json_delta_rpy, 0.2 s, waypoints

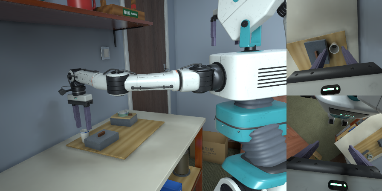R 300 -52 1255, 0 0 -100, 0 100 0, 128. L 360 711 892, 0 0 -100, 72 70 -1, 62. Base. Camera -635 627 1246, 95 -22 -22, -24 -97 -7

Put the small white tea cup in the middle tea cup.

{"right": {"position": {"x": 0.0, "y": -0.1, "z": 0.0}}, "left": {"position": {"x": -0.2, "y": -0.1, "z": -12.3}, "rotation": {"roll": 0.0, "pitch": -0.1, "yaw": 0.0}}, "base": {"forward": -0.1, "left": 0.0, "turn_left": 0.0}}
